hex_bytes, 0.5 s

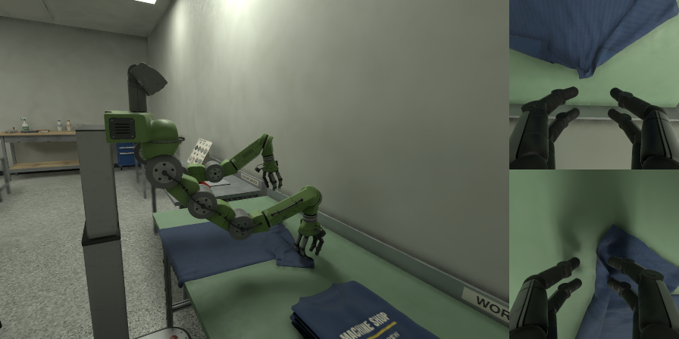R 246 585 1028, 5 100 3, -88 6 -48, 40, tips 18 -28 146, 18 28 146, -18 28 146, -18 -28 147. L 114 404 1407, 21 97 12, -49 0 87, 46, tips 18 31 147, 18 -31 146, -18 -30 147, -18 30 147. Base. Camera 1435, 1 22 98, 100 -3 0

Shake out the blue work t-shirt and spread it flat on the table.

7BE7B35697E97F6802AF580080080080080080080080080080080080093A88796D8119089F4B148007D380180082F8088008197FD8007DF7FD800800800
